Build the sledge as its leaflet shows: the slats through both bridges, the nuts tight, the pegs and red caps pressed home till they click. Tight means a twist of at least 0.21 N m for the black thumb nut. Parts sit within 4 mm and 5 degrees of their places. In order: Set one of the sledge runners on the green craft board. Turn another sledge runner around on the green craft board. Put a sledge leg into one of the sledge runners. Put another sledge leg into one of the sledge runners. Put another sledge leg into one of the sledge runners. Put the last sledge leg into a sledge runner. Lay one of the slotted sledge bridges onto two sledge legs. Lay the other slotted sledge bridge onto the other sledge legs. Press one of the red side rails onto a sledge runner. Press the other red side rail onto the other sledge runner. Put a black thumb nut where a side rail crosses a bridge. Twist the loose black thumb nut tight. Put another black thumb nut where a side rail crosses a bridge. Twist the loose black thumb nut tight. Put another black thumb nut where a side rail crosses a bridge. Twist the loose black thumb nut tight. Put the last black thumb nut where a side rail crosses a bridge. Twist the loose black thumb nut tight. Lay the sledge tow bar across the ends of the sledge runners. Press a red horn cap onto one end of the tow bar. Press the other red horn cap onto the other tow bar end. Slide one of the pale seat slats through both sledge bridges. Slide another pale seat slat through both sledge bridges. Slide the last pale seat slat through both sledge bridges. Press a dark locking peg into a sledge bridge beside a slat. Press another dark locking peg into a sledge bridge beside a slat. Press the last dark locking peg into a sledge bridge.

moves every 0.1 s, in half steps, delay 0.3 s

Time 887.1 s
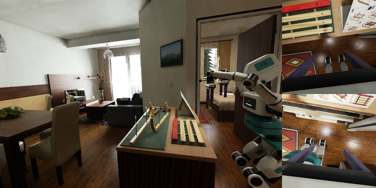C508 R729567611500600500526500596128e791516649 L661569554500600500526500597128e705517495

hold
R500496500 L500496500
R500488500e500488500 L500488500e500488500
R500478500e500476500 L500478500e500474500
R500468500e500464500 L500466500e501464498
R500458500e500460500 L500458500e500460500
R500448500e499456497 L500450500e501458503
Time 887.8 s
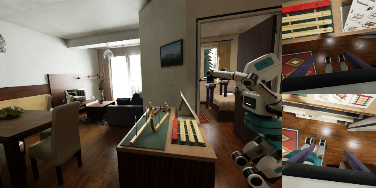C508 R729565611500600500526500596128e791515649 L661567554500600500526500596128e705516495

R500450500e499456497 L500450500e501460503
R500456500e501458498 L500456500e500460500
R500460500e500460500 L500460500e500460500
R500460500e500460500 L500460500e500460500
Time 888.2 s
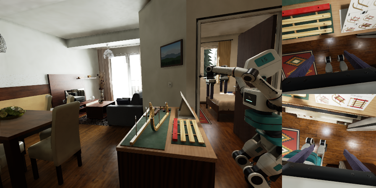C508 R729555611500600500526500596128e791506649 L661557554500600500526500597128e705508495

R500462500e500460500 L500462500e500460500
R500462500e500460500 L500462500e500460500
R500460500e500460500 L500460500e500460500
R500458500e500460500 L500458500e500460500
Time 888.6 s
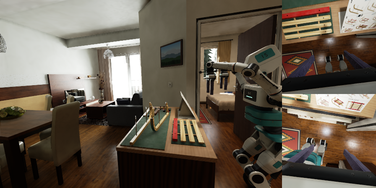C508 R729546611500600500526500596128e791497649 L661547554500600500526500597128e705499496

R500462500e499460502 L500462500e500460500
R500462500e500460500 L500460500e500460500
R500462500e500460500 L500460500e500460500
R500460500e500460500 L500462500e500460500
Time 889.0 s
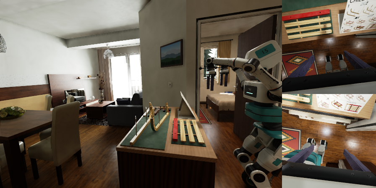C508 R729537611500600500526500596128e791488649 L661538554500600500526500597128e705490496

R500460500e500460500 L500462500e500460500
R500460500e500460500 L500460500e500460500
R500464500e499462502 L500464500e499460497
R500472500e501464504 L500472500e497460495
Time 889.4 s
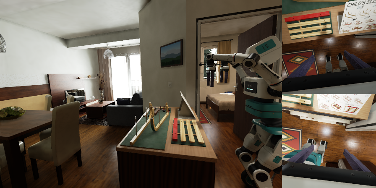C508 R729527611500600500526500596128e791477649 L661529554500600500526500597128e705478496

R500482500e501474504 L500482500e497472495
Le499490497
hold
hold
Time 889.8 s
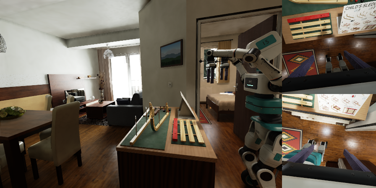C508 R729521611500600500526500596128e791471649 L661523554500600500526500596128e705472495

hold
L500498500
hold
B500500504
B500500510
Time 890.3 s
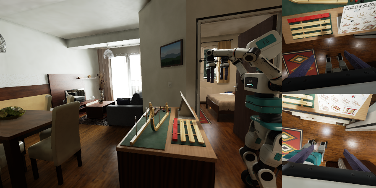C508 R729521611500600500526500596128e791469650 L661522554500600500526500597128e705471495

B500500516
B500500522
B500500529
R498500499 B500500535
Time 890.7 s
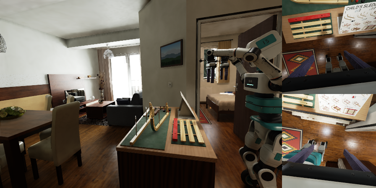C508 R728521610500600500525500597128e790469650 L661522553500600500525500597128e705471494

L499500497 B500500540
B500500546
B500500551
B500500556
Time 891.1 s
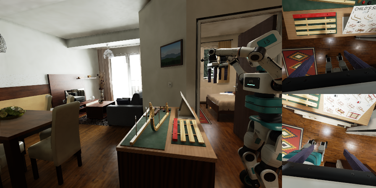C508 R722521605500600500517500599128e780469650 L660522542500600500516500599128e709471487

B500500561
B500500565
R501500498 L501500498 B500500569
B500500572
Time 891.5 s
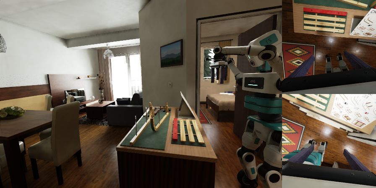C508 R712521594500600500501500600128e762469647 L660522522500600500501500600128e718471476

B500500575
B500500577
B500500580
B500500581
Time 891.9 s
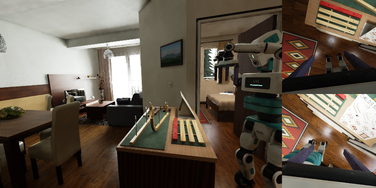C508 R700521575500600500477500597128e733469637 L667522493500600500477500597128e736471460

B500500582
B500500583
B500500583
B500500583
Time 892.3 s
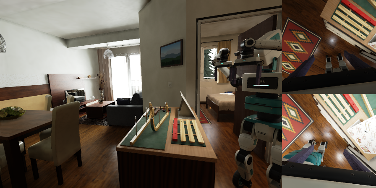C508 R694521556500600500457500590128e715469626 L679522468500600500457500590128e751471452

B500500582
B500500580
B500500578
B500500576
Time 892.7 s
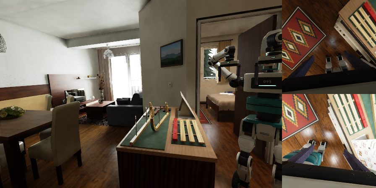C508 R691521532500600500435500576128e694469605 L700522444500600500435500576128e774471446

B500500574
B500500570
B500500566
B500500562
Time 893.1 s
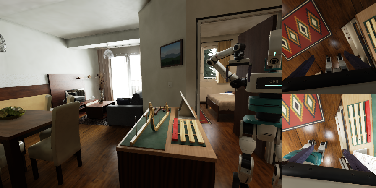C508 R695521510500600500419500558128e680469581 L725522426500600500419500558128e796471447

B500500558
B500500553
B500500548
B500500542
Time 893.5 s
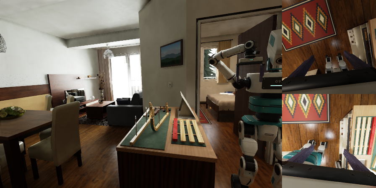C508 R704521490500600500408500538128e672469554 L751522415500600500407500538128e818471452

L497500501 B500500536
B500500531
B500500525
B500500519
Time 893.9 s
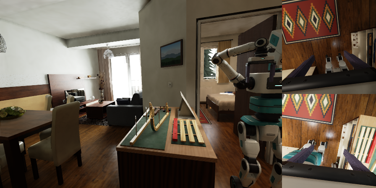C508 R711521479500600500403500525128e671469539 L769522412500600500403500524128e828471457

R497500501 B500500512
B500500505
L497498501
hold
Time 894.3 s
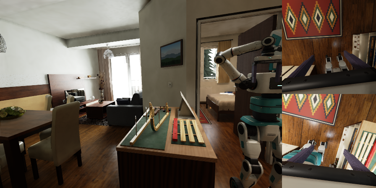C508 R715521474500600500402500518128e671469532 L777522411500600500402500517128e833471460

L500500500
hold
hold
hold
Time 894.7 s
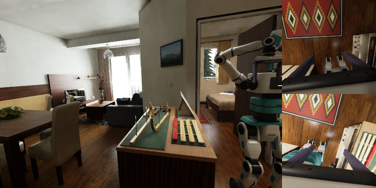C508 R715521474500600500401500517128e670469532 L777522411500600500401500517128e833471460

hold
B503500499
B508500497
B513500495
B518500493
B523500491
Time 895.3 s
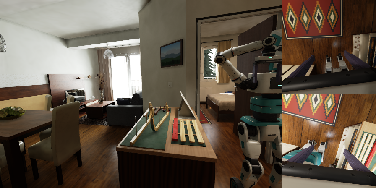C508 R715520473500600500402500517128e670469532 L777522411500600500402500517128e833471460

B527500489
B531499487
B535499485
B540499484
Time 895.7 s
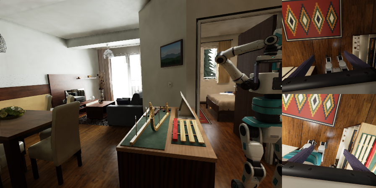C508 R711521465500600500402500520128e668469525 L772522401500600500402500520128e828471448

B544500483
B548500481
B551499479
L498500499 B554498478
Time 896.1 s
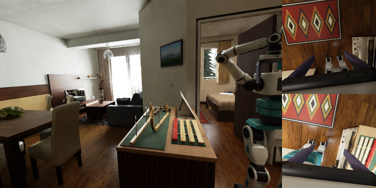C508 R704521452500600500403500525128e665469513 L762522384500600500403500525128e820471429

B558499477
B561499476
B563498474
B565498473
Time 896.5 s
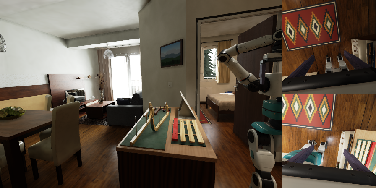C508 R695521436500600500405500531128e660469502 L749522366500600500405500530128e812471410

B567499473
B569499473
R500500500 B571498472
B572498471
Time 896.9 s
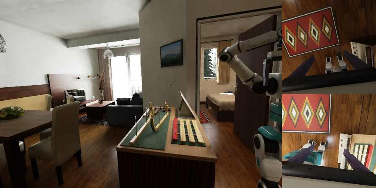C508 R682521416500600500408500538128e652469485 L729522341500600500408500538128e796471381

B573498470
B573498470
B573498471
B573498471
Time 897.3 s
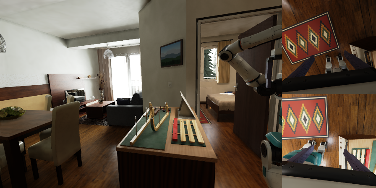C508 R665521394500600500411500546128e641470466 L705522316500600500411500546128e775471350

B573498471
B572498471
B571498471
B570498472
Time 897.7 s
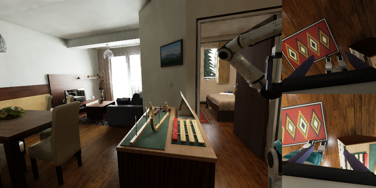C508 R642521372500600500417500555128e625470443 L675522289500600500416500555128e745471312

L499500502 B568498473
B565498474
B563499474
B561499475
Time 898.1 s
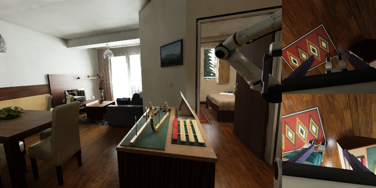C508 R622521354500600500422500562128e611470427 L647522269500600500422500562128e719471286

B558499477
B554499478
B551499479
B548499481
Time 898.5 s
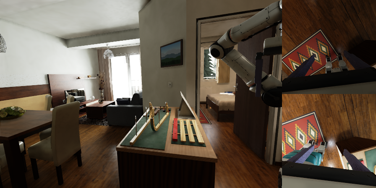C508 R603521340500600500427500568128e597470414 L621522254500600500427500568128e694471265

B544499483
R501500498 L501500498 B540499484
B536500485
B531500487
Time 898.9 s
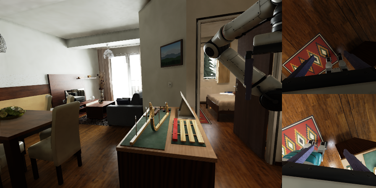C508 R589521332500600500430500572128e588470406 L603522245500600500430500572128e678471254

B527500489
B523500491
B518500493
B513500495
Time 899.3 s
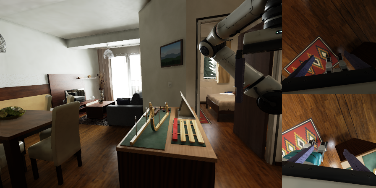C508 R577521325500600500434500575128e580469399 L587522237500600500433500575128e662471243

B508500497
hold
B502500498
B504500496
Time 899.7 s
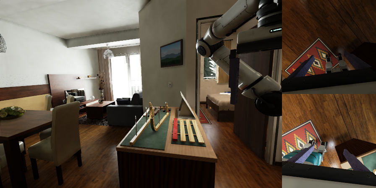C508 R572521322500600500435500576128e575469396 L580522234500600500435500576128e654471237

B508500494
B512499492
B515499490
B518500487
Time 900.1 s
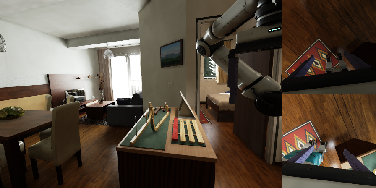C508 R571520322500600500436500577128e574469396 L578522234500600500436500577128e652471236

B521500484
B525500482
B528500480
B531499477
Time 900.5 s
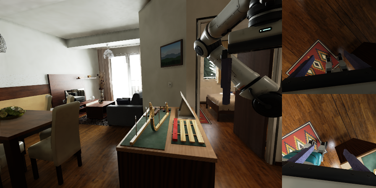C508 R565521321500600500439500579128e572469394 L570522233500600500438500579128e645471233

L499500502 B534499474
R499500502 B536499473
B539499471
B543499469
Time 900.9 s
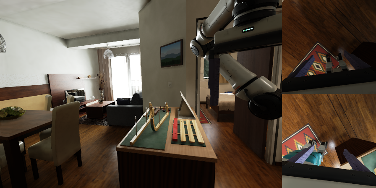C508 R555521320500600500444500583128e567469393 L553522231500600500444500583128e629471227

B546499466
B548498464
B550498462
B553498461
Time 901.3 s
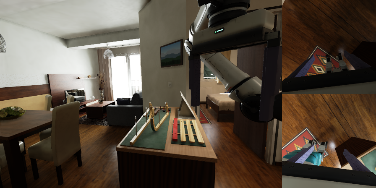C508 R541520319500600500452500588128e559469390 L531522231500600500452500588128e607471220

B555498459
B557498458
B559498456
B562497454
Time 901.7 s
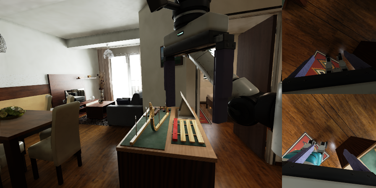C508 R520520320500600500464500593128e547470389 L498522234500600500464500593128e568471213

B564497453
B565497452
B567497450
L499500502 B568497449
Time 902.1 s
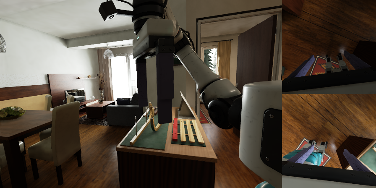C508 R498521324500600500478500597128e535470388 L465522243500600500477500597128e531471211

B569497448
B571496448
B572496447
B573496446
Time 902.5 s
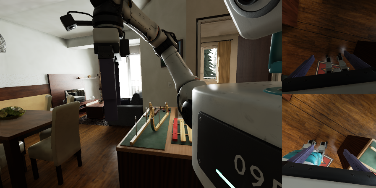C508 R479521331500600500491500600128e525470389 L434522255500600500491500600128e501471214

B573497445
B574497445
B574496445
B575496445
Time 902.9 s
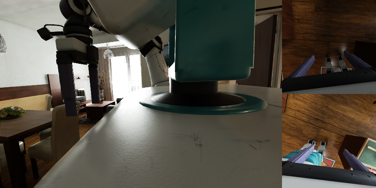C508 R453521345500600500510500600128e508470394 L395522279500600500510500600128e448471227

B575496444
B575496444
B575496445
B574497445
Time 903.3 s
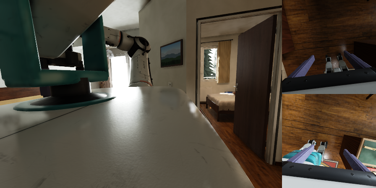C508 R432521362500600500527500596128e495470401 L364522306500600500527500596128e407471247

B574497445
R502500501 B573496445
B573496446
B572496447
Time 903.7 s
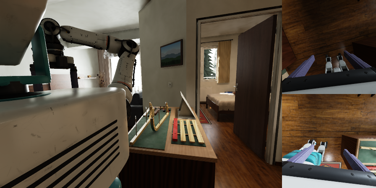C508 R417521379500600500541500591128e486470407 L341522334500600500541500591128e379471266

B571497448
B569497449
B568497449
B566497450
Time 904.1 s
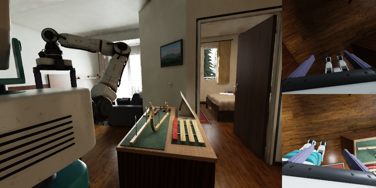C508 R403521401500600500556500583128e476470417 L321522369500600500555500583128e347471295

B565497452
B563497454
B561497455
B559498456
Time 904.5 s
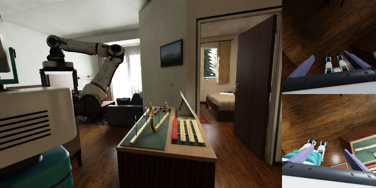C508 R393521426500600500569500572128e466470430 L306522409500600500569500572128e316471336

B557498457
B555498459
B553498461
B550498463
